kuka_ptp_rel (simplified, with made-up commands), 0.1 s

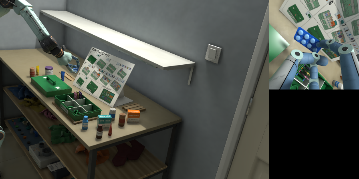R joints 62 46 81 69 54 -44, 440 -505 184, 73 9 -68, 34 -90 25, 28, tips 0 22 118, 19 11 147, -20 11 147. Torso joints 286. Base. Camera -393 -2008 779, 62 69 -38, 77 -62 14

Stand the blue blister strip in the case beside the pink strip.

PTP_REL {A1 2.05, A2 1.16, A3 -0.75, A4 2.91, A5 1.48, A6 -12.65}
GRIP(13.0)
